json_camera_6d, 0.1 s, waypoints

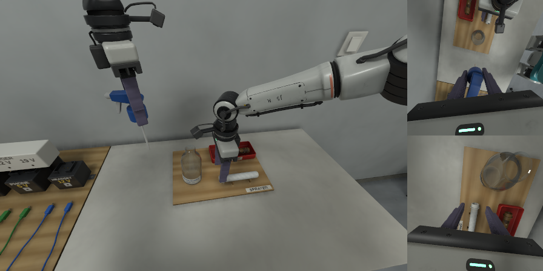R 60 124 549, 0 76 65, -15 -64 75, 64. L -164 -52 390, 0 76 65, 51 56 -66, 44. Base. Head -7 40. Camera 537, 0 -76 -64
{"right": {"position": [0.060, 0.124, 0.549], "rotation": [-0.989, 0.095, -0.116, -0.150, -0.641, 0.753], "gripper": 0.064}, "left": {"position": [-0.164, -0.052, 0.390], "rotation": [0.860, -0.331, 0.389, 0.510, 0.557, -0.655], "gripper": 0.044}, "base": [0.000, 0.000, 0.000], "head": [-0.117, 0.700]}

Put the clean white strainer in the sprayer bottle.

{"right": {"position": [0.060, 0.150, 0.573], "rotation": [-0.989, 0.095, -0.116, -0.150, -0.640, 0.754], "gripper": 0.053}, "left": {"position": [-0.163, -0.053, 0.390], "rotation": [0.863, -0.324, 0.389, 0.506, 0.559, -0.657], "gripper": 0.034}, "base": [0.000, 0.000, 0.000], "head": [-0.115, 0.700]}
